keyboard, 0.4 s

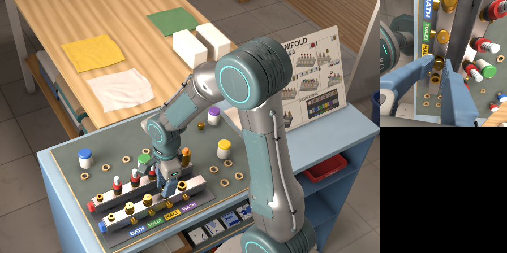R -20 1081 850, -2 100 4, -43 -5 90, 21. Base. Camera 1172, 4 70 71, 100 -5 0

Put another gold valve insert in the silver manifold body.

> f6 x7
